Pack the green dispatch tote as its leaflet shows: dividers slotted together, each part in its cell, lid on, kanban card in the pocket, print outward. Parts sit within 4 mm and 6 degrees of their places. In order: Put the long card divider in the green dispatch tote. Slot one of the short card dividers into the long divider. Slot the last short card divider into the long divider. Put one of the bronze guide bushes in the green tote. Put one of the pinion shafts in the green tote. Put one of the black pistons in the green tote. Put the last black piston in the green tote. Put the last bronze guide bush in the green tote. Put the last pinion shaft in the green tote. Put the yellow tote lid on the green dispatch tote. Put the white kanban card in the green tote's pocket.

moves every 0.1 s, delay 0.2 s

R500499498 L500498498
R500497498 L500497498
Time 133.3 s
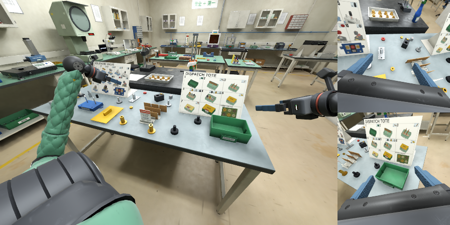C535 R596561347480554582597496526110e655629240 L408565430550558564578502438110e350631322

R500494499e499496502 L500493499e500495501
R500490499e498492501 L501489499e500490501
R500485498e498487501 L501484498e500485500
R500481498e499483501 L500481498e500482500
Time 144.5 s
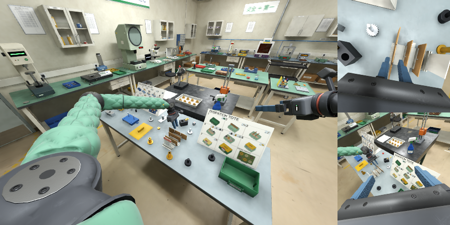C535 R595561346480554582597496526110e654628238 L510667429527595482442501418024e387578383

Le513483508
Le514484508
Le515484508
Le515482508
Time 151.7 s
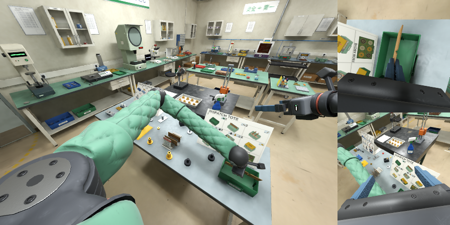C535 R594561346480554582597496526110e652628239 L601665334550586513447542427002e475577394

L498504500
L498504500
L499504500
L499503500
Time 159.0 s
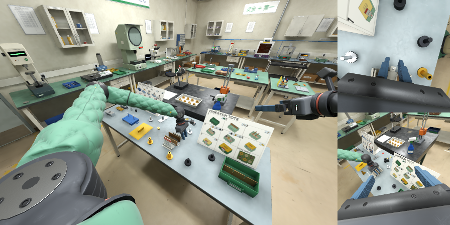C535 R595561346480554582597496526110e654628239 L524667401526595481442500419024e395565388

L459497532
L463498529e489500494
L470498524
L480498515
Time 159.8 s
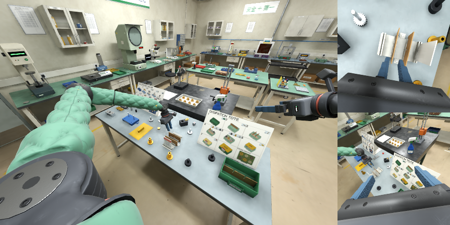C535 R595561346480554582597496526110e654629238 L497667423527595482442500418024e378565379

hold
hold
L501497498
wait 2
L501498498
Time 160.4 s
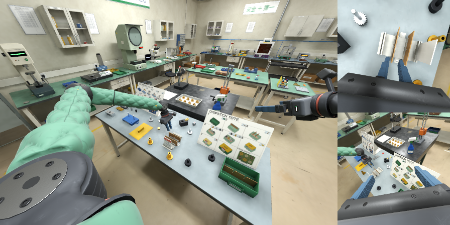C535 R595561346480554582597496526110e654629238 L497667423527595482442500418024e378565379

hold
hold
L503511496
L507523494
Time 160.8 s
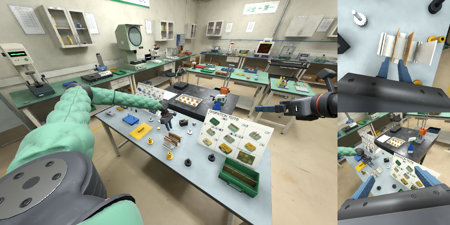C535 R595561346480554582597496526110e654629238 L497667423527595482442500418024e378565379

L508528493
L508525494
L506519495e518508509
L504513495
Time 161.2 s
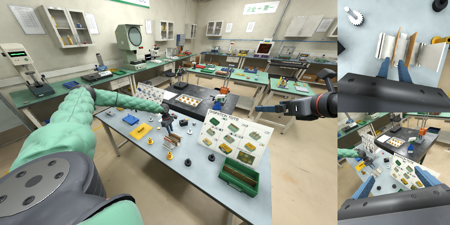C535 R595561346480554582597496526110e654629238 L500676421526595482442500418024e383569381

L502505497
hold
hold
L500498498500500501476
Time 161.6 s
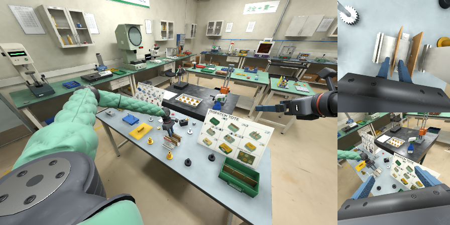C535 R595561346480554582597496526110e654628238 L501681420527595482442500418024e384569382

hold
hold
L500499499
L500496499
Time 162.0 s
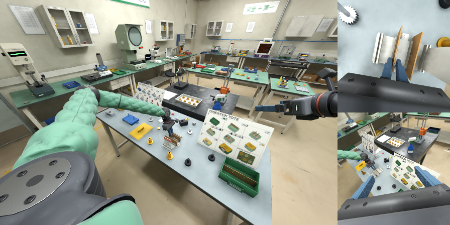C535 R595561346480554582597496526110e654628238 L501681420526595482442500418003e385569383

L500481499
L502464497
L509453491500497500500
L519453483500492500500e502486502
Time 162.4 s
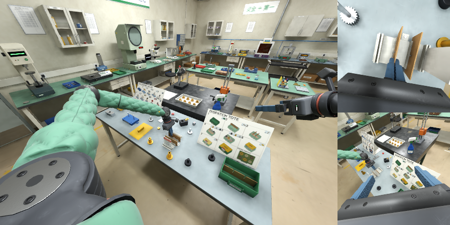C535 R595561346480554582597496526110e654628238 L501679420526595482442500418002e384568382

L530466473500487500500e510490506
L539481465500484500500e521496511
L543493462500483500500e528501514
L544497461500482499500e531500515
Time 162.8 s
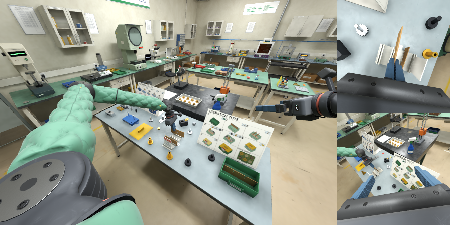C535 R595561346480554582597496526110e654629238 L511661412528595486454500411002e384562383

L544498461500481499500
L542498461500482500500
L543498460500482500500
L544498460500481500500e547506516
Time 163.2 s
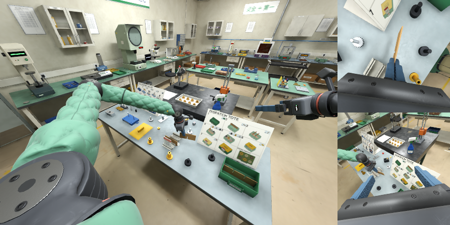C535 R595561346480554582597496526110e654628238 L529660397531595493479500402002e396562388

Re499502501 L544499460500481500500e550506516
L543499461500482499500e552508514
L542499461500482499500e553511512
L542496462500482500500
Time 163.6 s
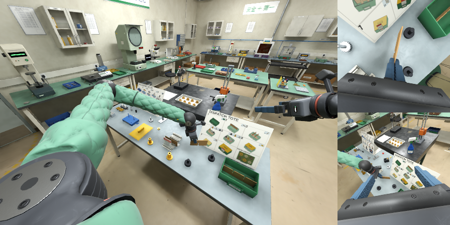C535 R595561346480554582597496526110e654629239 L547661381531595502505500400002e414565395

L543499460500481500500
L542499460500481500500e563516505
L542498461501482500500e565515502
L542498461501482500500e566515499
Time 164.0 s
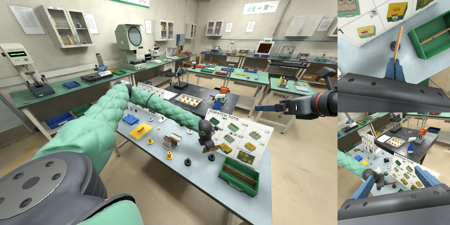C535 R594561346480554582597496526110e653628239 L564660365530595510532500405002e437570398

L542499461500481500500e567518495
L541499462500482500500e566518491
L541499461500482499500e565517488
L541499461501482499500
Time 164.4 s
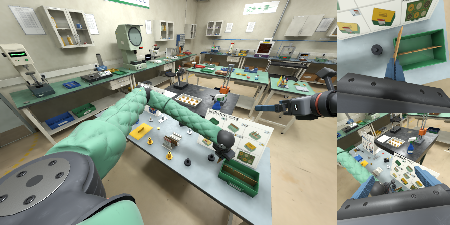C535 R594561346480554582597496526110e653628239 L580660351527595517553500415002e458574397

L539499463501483500500
L536501465500484500500
L525506476500488499500e538515484
L513511486500493499500
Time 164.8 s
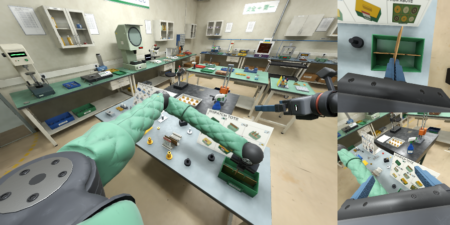C535 R594561346480554582597496526110e652628239 L599660333521595525575501434002e490583389

L504508494
hold
L499498500500500500500
hold
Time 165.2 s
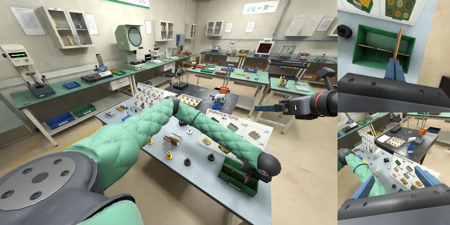C535 R594561346480554582597496526110e652628240 L605664328519595526581500441002e495586387

hold
hold
L498499500
hold
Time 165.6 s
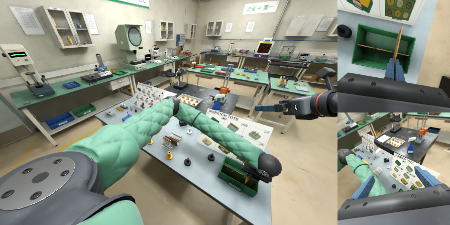C535 R594561346480554582597496526110e652628239 L605664328519595526581500441002e496586386

hold
hold
L498499499
L497500499
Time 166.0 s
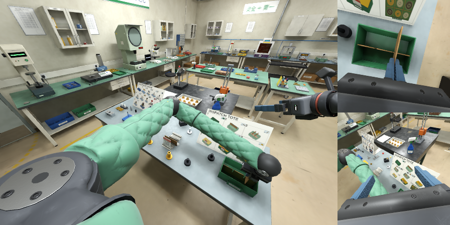C535 R594561346480554582597496526110e652628239 L605664328519595526581500441002e495586387

L497502499
L498503500
L499504500
L499504500
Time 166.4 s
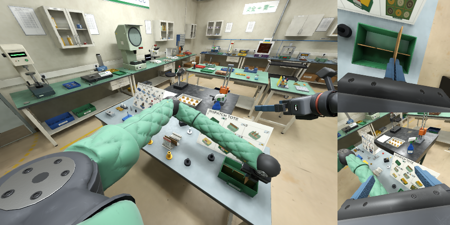C535 R594561346480554582597496526110e652628239 L604665328519595526581500441002e495587387

L498505499
L498505499
L498504499
L499504500
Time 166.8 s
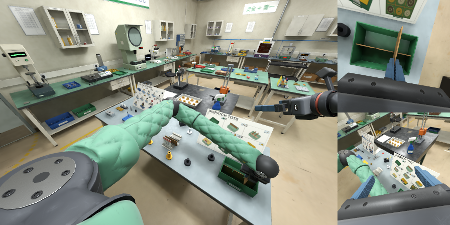C535 R594561346480554582597496526110e652628239 L604667328518595526581500441002e495588386

L499504500
L499504500
L499504499
L499504499
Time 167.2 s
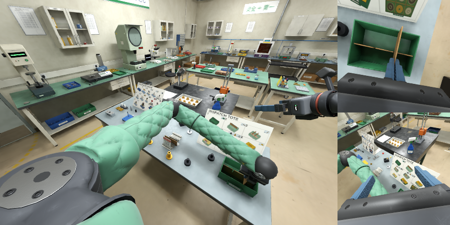C535 R594561346480554582597496526110e652628239 L604670328519595526581500441002e495590386

L499504500
L499504500
L498504500
L498504500
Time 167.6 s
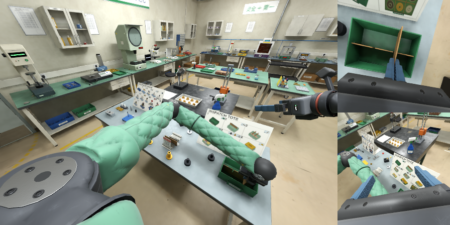C535 R594561346480554582597496526110e652628239 L605672328519595526581500441002e495591386

L499504500
L499505499
L499505499
L499504499e501502499
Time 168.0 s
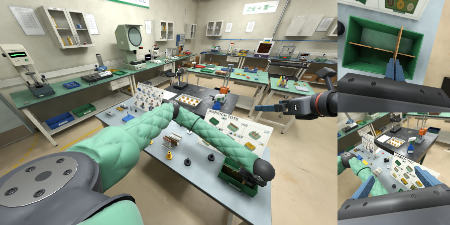C535 R594561346480554582597496526110e652628239 L605675328518595526581500441002e495592385

L499504500e502501499
L499504500
L498505500
L498504500
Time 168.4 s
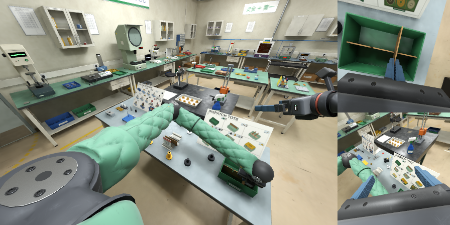C535 R594561346480554582597496526110e652628239 L605677328519595526581500441002e496593385

L498504500
L499504500
L499504500
L499504499
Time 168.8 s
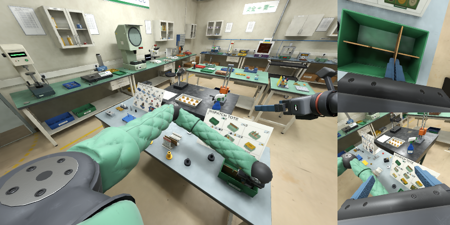C535 R594561346480554582597496526110e652628239 L604680328519595526581500441002e495594384

hold
hold
L499500500499500500515
hold
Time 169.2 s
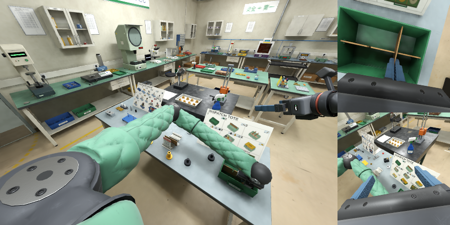C535 R594561346480554582597496526110e652628239 L605681328518595526581501441002e496595384

hold
hold
L498496499
L498483499
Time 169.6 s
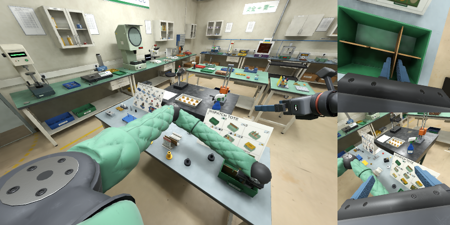C535 R594561346480554582597496526110e652628239 L605681328518595525581500441017e495595384

L497468501500499500507
L487465510500494500500e489483509
L473471519500488500500e477487512
L462483528500483500500e465494514
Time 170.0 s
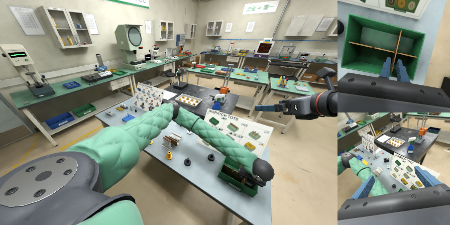C535 R594561346480554582597496526110e652628240 L603672330518595526583500444024e493591386

L458492531500481500500e462500512
L458497532500481500500e461502510
L458499531500481500500e460502509
L458499530500481500500e460501508
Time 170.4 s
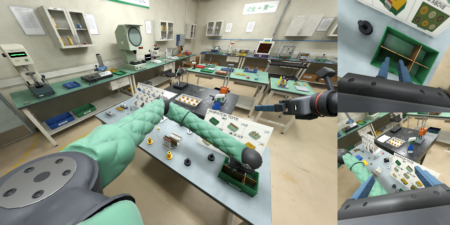C535 R594561346480554582597496526110e653628239 L587667342511595529594500467024e477589392

L457499530501480500500
L458498531501480500500
L458499531500481501500
L457499531500481501500e459499503
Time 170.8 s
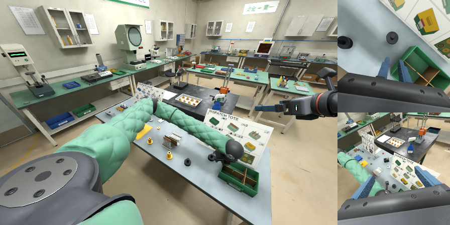C535 R594561346480554582597496526110e653628239 L572667353503595532600499491024e464589394

L457498531500481500500e458497502
L458498530500481500500e460498500
L457498530500480500500e460497499
L458498529500481500500
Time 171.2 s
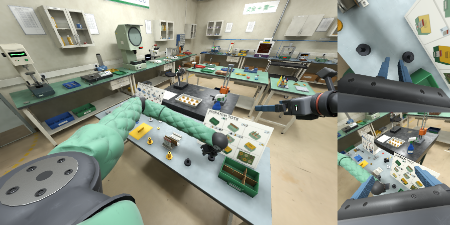C535 R594561346480554582597496526110e653628239 L554667366495595531598499519024e446588395

L458498529500481501500
L458498530500480501500
L459498529500481500500e466497494
L458498530500480500500e465494494
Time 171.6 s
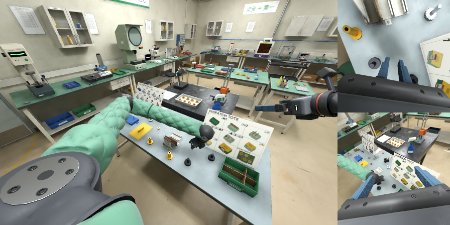C535 R594561346480554582597496526110e653628239 L537667379486595528589500546024e427587394

L459498529500480500500e467495493
L461498527500482500500e471497492
L462498527500483500500e473496492
L470498520500486500500e481497494
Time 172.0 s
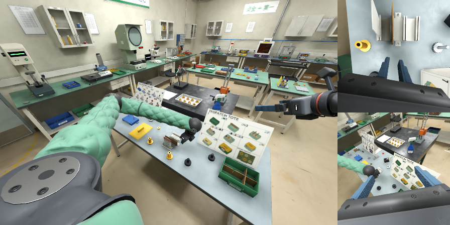C535 R595561346480554582597496526110e653628239 L517667393478595522570500571024e407584390

L479498514501490501500e490498497
L489498507501494501500
L497498502
L500498499
